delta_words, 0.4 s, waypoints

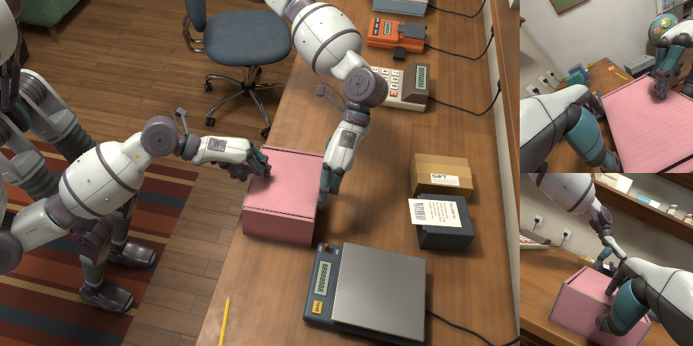R -14 886 779, 47 88 5, 87 -45 -21, 28, tips 22 24 153, 22 91 155, 9 54 89. L 161 890 744, -16 98 -7, 23 11 97, 65, tips 22 1 153, 21 -116 155, 9 -54 93. Base. Camera 1743, 0 75 66, 100 0 0

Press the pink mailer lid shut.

R down 4 tipaway 0 close 1t500500500i500499499m500500500 L right 0 open 1t501500500i500500500m500500500 B500500500
